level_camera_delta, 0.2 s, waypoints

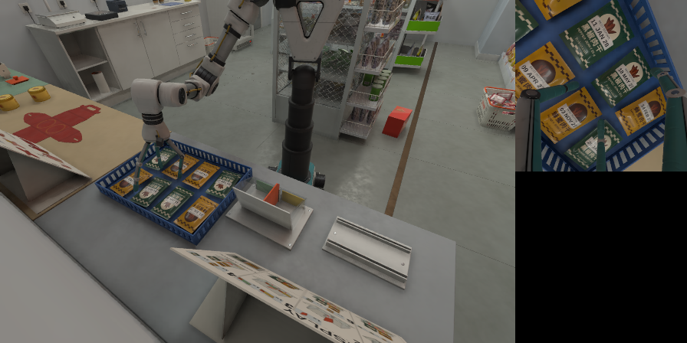R -354 581 629, -9 99 -15, -100 -9 5, 135, tips 0 -56 199, 95 55 194, -48 28 199. Base. Camera 617, -2 68 74, 100 3 0

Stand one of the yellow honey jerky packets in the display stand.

R500514500500500500500t500500500i500500500m500500500 B500500500
